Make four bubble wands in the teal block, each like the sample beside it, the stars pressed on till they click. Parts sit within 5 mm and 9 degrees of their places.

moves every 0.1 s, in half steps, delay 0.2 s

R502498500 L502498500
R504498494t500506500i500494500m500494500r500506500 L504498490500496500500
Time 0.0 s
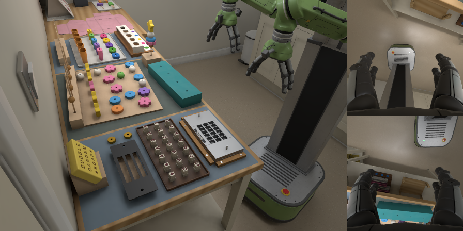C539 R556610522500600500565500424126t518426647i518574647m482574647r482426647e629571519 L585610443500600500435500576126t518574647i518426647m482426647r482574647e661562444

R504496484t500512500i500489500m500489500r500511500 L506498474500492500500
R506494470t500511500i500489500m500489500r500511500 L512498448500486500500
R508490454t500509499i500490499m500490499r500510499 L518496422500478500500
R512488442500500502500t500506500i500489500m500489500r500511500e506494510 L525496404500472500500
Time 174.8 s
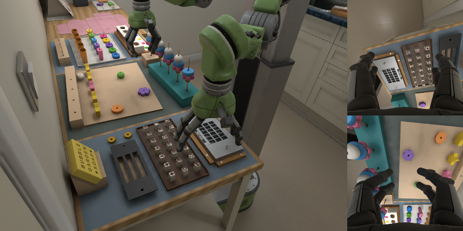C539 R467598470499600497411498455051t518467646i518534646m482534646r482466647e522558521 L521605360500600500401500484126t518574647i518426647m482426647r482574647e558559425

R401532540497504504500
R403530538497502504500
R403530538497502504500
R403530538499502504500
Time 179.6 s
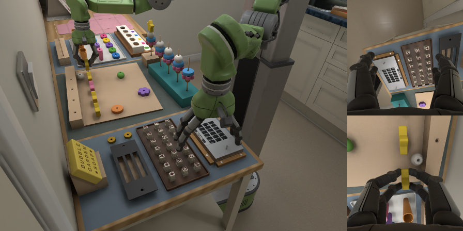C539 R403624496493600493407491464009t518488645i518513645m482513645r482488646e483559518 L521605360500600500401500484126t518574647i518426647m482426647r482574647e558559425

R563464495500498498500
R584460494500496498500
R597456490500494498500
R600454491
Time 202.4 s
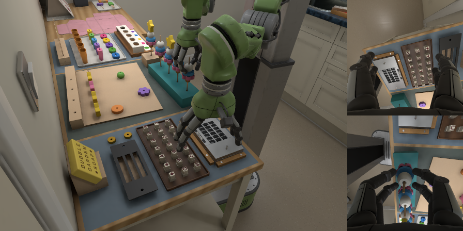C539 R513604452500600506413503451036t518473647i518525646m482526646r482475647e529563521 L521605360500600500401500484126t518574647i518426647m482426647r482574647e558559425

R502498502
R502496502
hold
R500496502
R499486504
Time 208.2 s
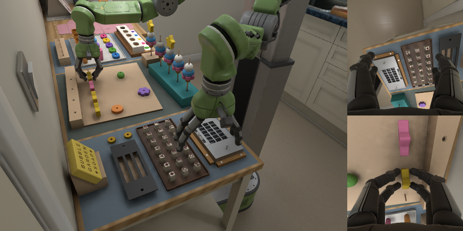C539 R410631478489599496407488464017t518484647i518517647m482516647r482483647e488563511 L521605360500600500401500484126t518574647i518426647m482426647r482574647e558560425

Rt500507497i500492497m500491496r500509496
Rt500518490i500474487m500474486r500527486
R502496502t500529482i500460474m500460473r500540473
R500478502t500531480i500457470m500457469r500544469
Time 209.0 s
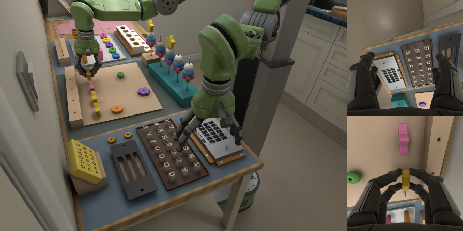C539 R410625478489599495407488464009t518489646i518514646m482513646r482487646e488562511 L521605360500600500401500484126t518574647i518426647m482426647r482574647e558560425

R550458518
R569458525500496500500
R583452529500496498500
R588448531500494498500e567498528
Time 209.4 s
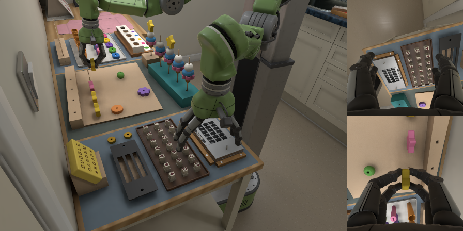C539 R417616480488599495408487463009t518489646i518514646m482513646r482487646e494562513 L521605360500600500401500484126t518574647i518426647m482426647r482574647e558560425

R590448532500494498500e571490529
R590448532
R591450530503496496500
R591448530503494496500
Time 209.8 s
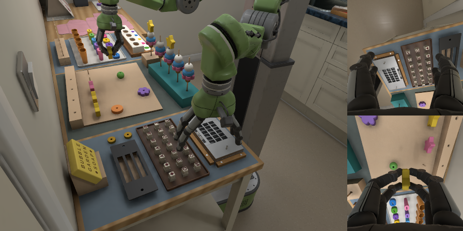C539 R436604486488599494409487460009t518489646i518514646m482513646r482487646e509563519 L521605360500600500401500484126t518574647i518426647m482426647r482574647e558559425

R590448532500494498500
R590450532500494498500
R592452532
R594458534503496496500
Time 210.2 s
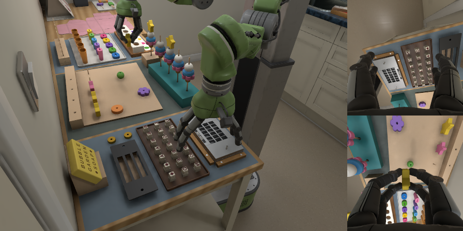C539 R455593493488599494411487456009t518489646i518514646m482513646r482487646e525560526 L521605360500600500401500484126t518574647i518426647m482426647r482574647e558559425

R596468535503494496500
R588482531
R577494528500496498500e561500535
R556502520e543510525
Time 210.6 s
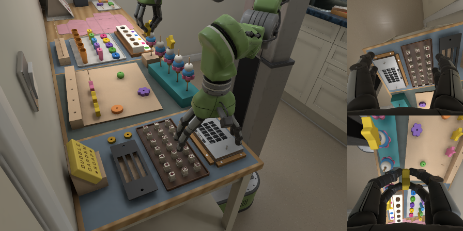C539 R474585499489599494413488453009t518489646i518514646m482513646r482487646e541555534 L521605360500600500401500484126t518574647i518426647m482426647r482574647e558559425

R534504513e524510514
R515502506e509502505
Re500500500
R502500500
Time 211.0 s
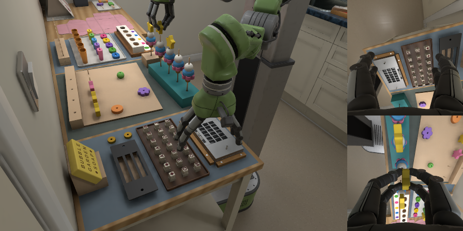C539 R485585503490599494413488452009t518489646i518514646m482513646r482487646e551556540 L521605360500600500401500484126t518574647i518426647m482426647r482574647e558559425

R502500500500500498500
hold
hold
R502504500502498498500
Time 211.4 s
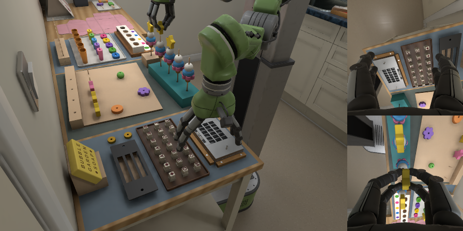C539 R485585503491599494413489452009t518489646i518514646m482513646r482487646e551556540 L521605360500600500401500484126t518574647i518426647m482426647r482574647e558559425

R504508501
R506510501502498498500
R506512501502500498500
R504512501500500498500
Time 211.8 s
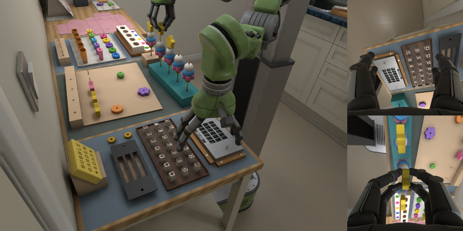C539 R485586503492600495413490451009t518489646i518514646m482513646r482487646e551556540 L521605360500600500401500484126t518574647i518426647m482426647r482574647e558559425

R502514500
R500514502
R502516502
R505524505503500496500
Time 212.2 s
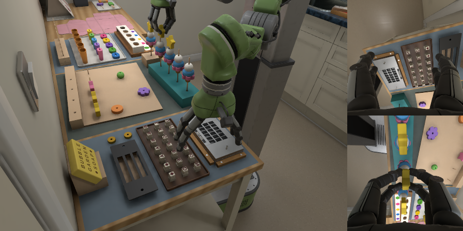C539 R486589502493600495414491450009t518489646i518514646m482512646r482487646e551557541 L521605360500600500401500484126t518574647i518426647m482426647r482574647e558559425

R507530507503500492500
R505538507503500492500
R503544507503500492500i500460475m500460474
R505544507
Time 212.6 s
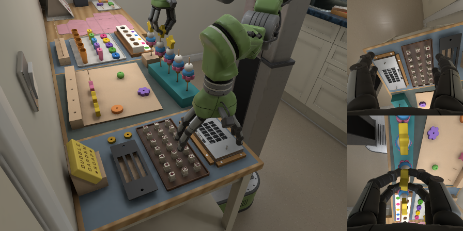C539 R486590503493600496414492450008t518487646i518512643m482510643r482486646e551558540 L522605360500600500401500484126t518574647i518426647m482426647r482574647e558559425

hold
hold
hold
R501528506
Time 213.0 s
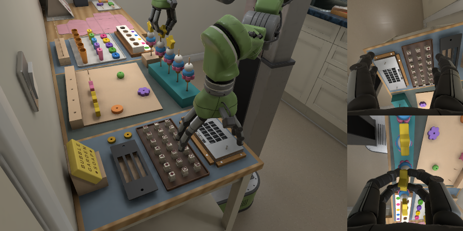C539 R487590503493600496414492450008t518486646i518511642m482510642r482485646e551558540 L522605360500600500401500484126t518574647i518426647m482426647r482574647e558559425

R501512506
R499496506
R498484502500500498500
R498476498497500504500
R499476494495500509500
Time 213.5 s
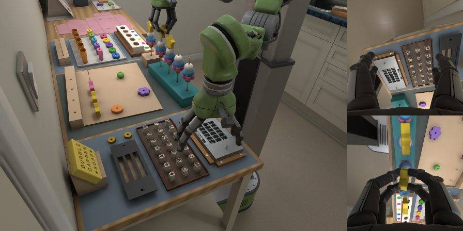C539 R487589503496600497413495450009t518487646i518511643m482510643r482486646e551556540 L521605360500600500401500484126t518574647i518426647m482426647r482574647e558560425

Ri500460473m500460473r500544469
hold
hold
R500500502
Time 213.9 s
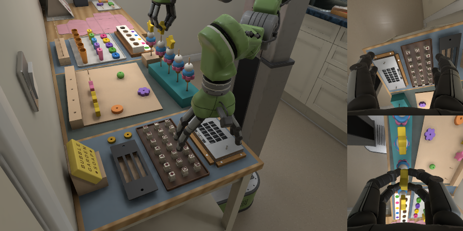C539 R486585502491599495414490450009t518487646i518512644m482510644r482486646e551557540 L521605360500600500401500484126t518574647i518426647m482426647r482574647e558559425

R499500504
R494502511
R489502521
R489502523
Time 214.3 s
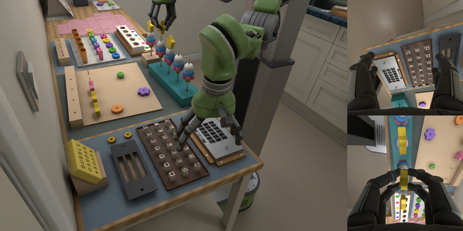C539 R486585502492600495414490450009t518487646i518512644m482510644r482486646e551557540 L521605360500600500401500484126t518574647i518426647m482426647r482574647e558559425

R491502519
R496502512
hold
hold
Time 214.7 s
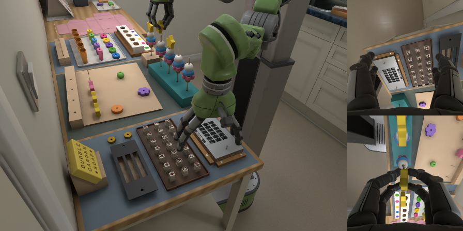C539 R484586506492600495414490450009t518487646i518512644m482510644r482486646e552557538 L521605360500600500401500484126t518574647i518426647m482426647r482574647e558559425

R507500493502502502500
R513500484
R513500484
R510500487
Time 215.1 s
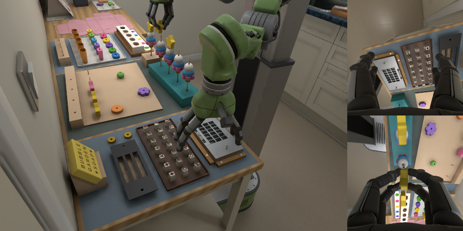C539 R484586506491599495414490451009t518487646i518512644m482510644r482486646e552557539 L521605360500600500401500484126t518574647i518426647m482426647r482574647e558559425

R505502493
R502506498500500498500
R500508500
R500508500500500498500
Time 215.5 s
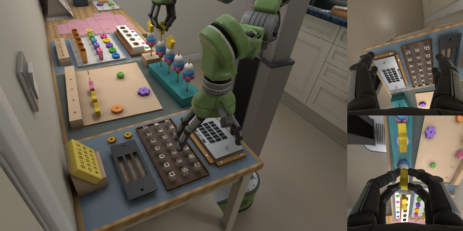C539 R486586503491599496413490451009t518487646i518512644m482510644r482486646e551558541 L521605360500600500401500484126t518574647i518426647m482426647r482574647e558559425

R500508500
R502508502
R502510502
R502510502
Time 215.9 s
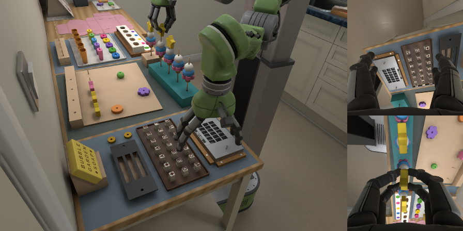C539 R486588503492600496413491451009t518487646i518512644m482510644r482486646e551558540 L521605360500600500401500484126t518574647i518426647m482426647r482574647e558559425

R500510502
R500512500500500498500t500532481i500460472m500460472r500544470
R500516498505500493500
R502518498508500489500
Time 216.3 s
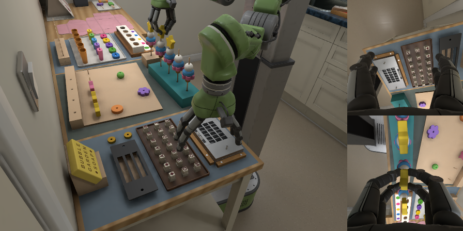C539 R486590503492600496413491451009t518487646i518512644m482510644r482486646e551560540 L521605360500600500401500484126t518574647i518426647m482426647r482574647e558559425

R502522500505500491500
R500522500503500494500
R500514500
R502514502
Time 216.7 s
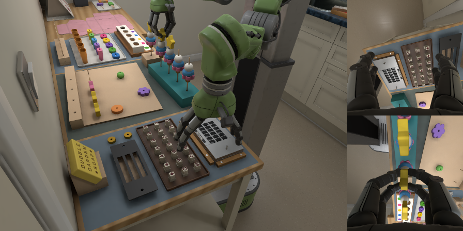C539 R486593503498600500413498451009t518487646i518512644m482510644r482486646e549559539 L521605360500600500401500484126t518574647i518426647m482426647r482574647e558559425

Rt500533480i500461474m500461473r500544469
hold
hold
R501514506
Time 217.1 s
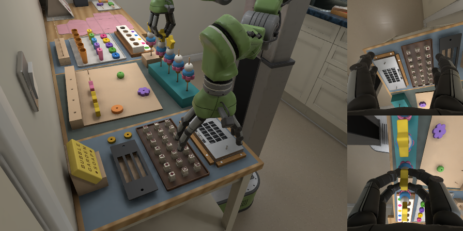C539 R486594502499600500413499451009t518487646i518512644m482511644r482486646e548559539 L522605360500600500401500484126t518574647i518426647m482426647r482574647e558559425

R505514507
hold
hold
hold
R501506504t500525487i500469483m500468482r500535480
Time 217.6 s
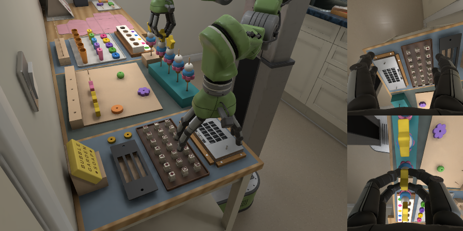C539 R486594503499600500413499451009t518487646i518512644m482511644r482486646e549559539 L522605360500600500401500484126t518574647i518426647m482426647r482574647e558559425

R500500502t500509497i500488496m500488496r500513495
R498498500t500499500i500499500m500499500r500500501
R500498502i500501500m500501500r500499500
R502498502t500499499i500501499m500501499r500499499
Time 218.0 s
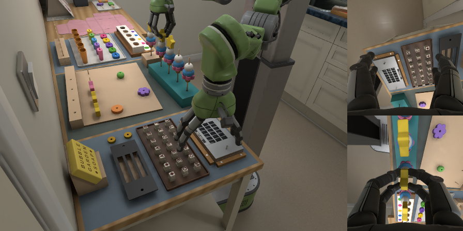C539 R486593502499600500413499451010t518486647i518512645m482511645r482485647e548558539 L521605360500600500401500484126t518574647i518426647m482426647r482574647e558560425

R502494502t500499499i500502499m500502499r500499499
R502476500497500508500t500495499i500505500m500505500r500495499
R502458500492500515500t500491500i500511501m500511501r500492499
R504444503487500520500i500509502m500509502r500493500
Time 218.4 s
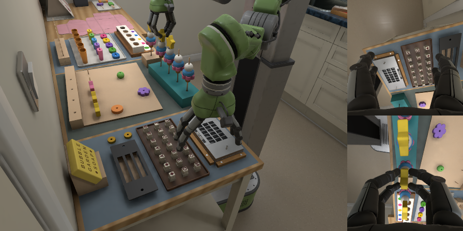C539 R486592503499600500413499451016t518483646i518515644m482514644r482482647e548558539 L521605360500600500401500484126t518574647i518426647m482426647r482574647e558559425

R500440500487500522500
R491456491492502513500m500503501
R477478476
R458500459501502494500
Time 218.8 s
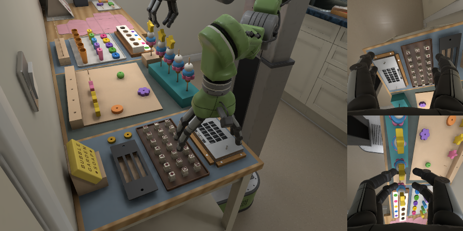C539 R485580502484598492414482452033t518475646i518524646m482523646r482475646e552559541 L521605360500600500401500484126t518574647i518426647m482426647r482574647e558559425

R442516443504502488500
R433530433503502490500e424494452
R431542431501502496500e430504453
R431548431498504498500e430520451 Le500498500
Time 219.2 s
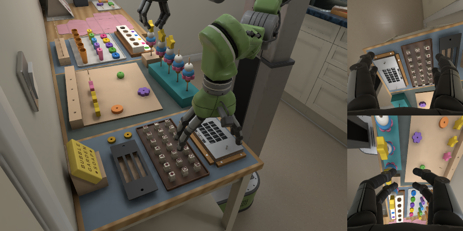C539 R476582492489599494413488453034t518475646i518524646m482524646r482475646e541556536 L521605360500600500401500484126t518574647i518426647m482426647r482574647e558559425

R433552431
R433550431498502500500
R431550431498502500500
R429550431498504498500
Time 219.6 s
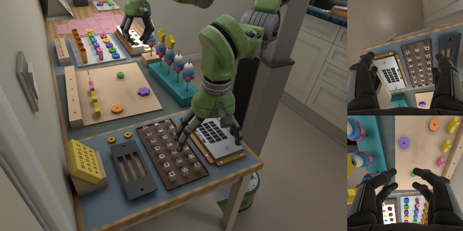C539 R461592477492600495411490455034t518475646i518525646m482524646r482475646e525559525 L521605360500600500401500484126t518574647i518426647m482426647r482574647e558559425

R431552431
R433552431498504500500e437504446 Le500498500
R433550431498504500500
R433550431498504500500
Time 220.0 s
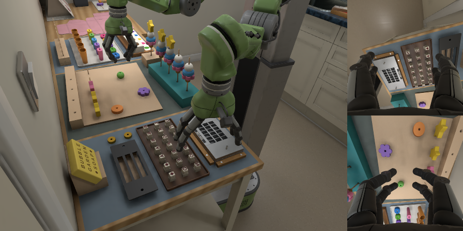C539 R447603462494600495410493457034t518475646i518525646m482524646r482475646e510563512 L521605360500600500401500484126t518574647i518426647m482426647r482574647e558559425

R433550433498502500500
R438546440498502500500
R447538450498502500500
R465526464498502500500
